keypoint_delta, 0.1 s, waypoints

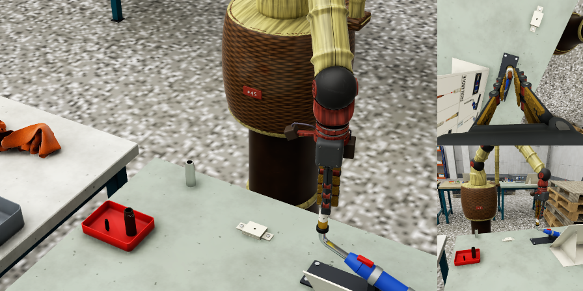R 199 985 1179, 0 100 0, 23 0 97, 19. Base. Camera 1209, -2 58 82, 100 3 0

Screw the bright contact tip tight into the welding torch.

R500501504529500506471499496 B500501500
